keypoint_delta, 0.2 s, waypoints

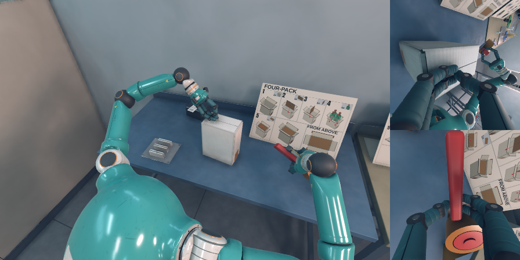R 376 640 540, 14 72 68, 64 -59 49, 16, tips 0 -16 144, 12 17 147, -12 17 147. L 60 545 735, 60 71 -36, 61 -70 -37, 0, tips 0 6 144, 12 -2 145, -12 -2 145. Base. Camera 1624, -4 64 76, 100 5 0

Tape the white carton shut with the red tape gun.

R507496477525458538509474514t500521490i500481492m500480491 L501507500500500499500500499t500499499i500497501m500497501 B500500500
